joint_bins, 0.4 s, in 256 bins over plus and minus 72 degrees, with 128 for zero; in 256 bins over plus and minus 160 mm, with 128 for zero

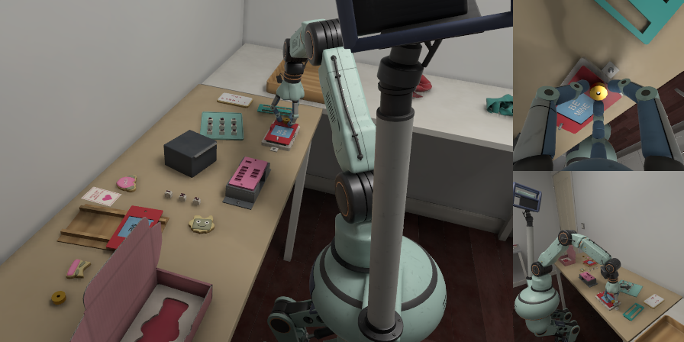R joints 62 36 79 11 61 102, 263 -513 890, 0 0 -100, -98 -19 0, 33, tips 0 -24 146, 21 12 146, -21 12 146. Torso joints 178. Base. Camera 16 793 1595, 21 -79 -58, -95 -30 7

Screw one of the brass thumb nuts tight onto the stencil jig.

128 128 128 128 128 35 58 128 128 128 128 128 128 128 128 128 128 128 128 128
